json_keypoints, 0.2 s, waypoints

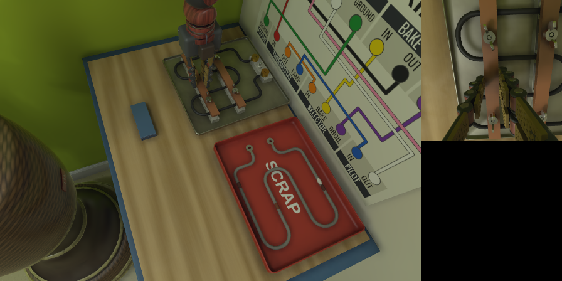R 623 154 62, 2 0 -100, 99 11 2, 21. Camera 473 -305 651, 19 41 -89, 95 -30 7
{"arm": {"points": [620.8, 154.1, 181.8, 602.4, 151.7, 61.5, 643.3, 156.3, 62.2]}}

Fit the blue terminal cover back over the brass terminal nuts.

{"arm": {"points": [604.9, 149.6, 181.2, 591.8, 147.7, 61.0, 621.9, 150.8, 61.5]}}
